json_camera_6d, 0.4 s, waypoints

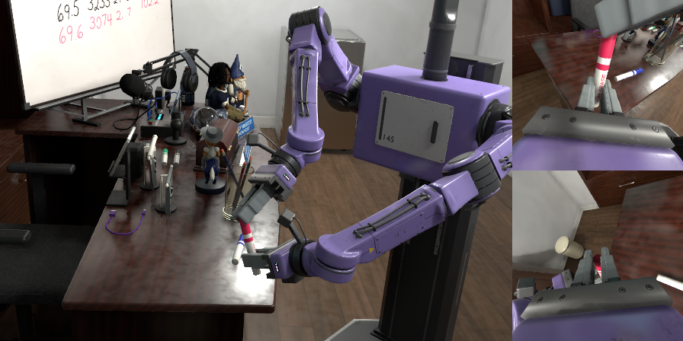R -28 90 1192, -62 72 -31, -45 -1 89, 17. L -7 179 1205, -72 10 69, 65 -25 72, 16. Camera 690, 5 -93 -36
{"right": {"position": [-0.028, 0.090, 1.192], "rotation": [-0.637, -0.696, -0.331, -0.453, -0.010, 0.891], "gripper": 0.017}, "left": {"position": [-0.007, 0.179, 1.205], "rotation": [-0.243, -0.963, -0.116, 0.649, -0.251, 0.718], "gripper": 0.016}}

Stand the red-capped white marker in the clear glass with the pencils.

{"right": {"position": [-0.029, 0.083, 1.191], "rotation": [-0.644, -0.684, -0.341, -0.457, -0.013, 0.889], "gripper": 0.000}, "left": {"position": [-0.009, 0.174, 1.204], "rotation": [-0.230, -0.966, -0.116, 0.652, -0.241, 0.718], "gripper": 0.000}}
